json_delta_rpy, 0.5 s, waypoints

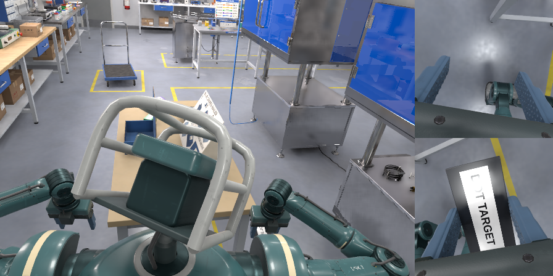R 371 -287 961, 21 0 -98, 1 -100 0, 57. L 381 291 975, 27 0 -96, -1 -100 0, 80. Base. Camera -319 -24 1686, 87 -8 -48, -5 -100 7

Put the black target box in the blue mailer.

{"right": {"position": {"x": 0.0, "y": 0.3, "z": 0.4}, "rotation": {"roll": -0.2, "pitch": 0.1, "yaw": 0.5}, "grip": 0.43}, "left": {"position": {"x": 0.0, "y": 0.3, "z": -0.1}, "rotation": {"roll": 0.0, "pitch": -0.7, "yaw": -0.4}}, "base": {"forward": 4.4, "left": 87.4, "turn_left": -5.7}}
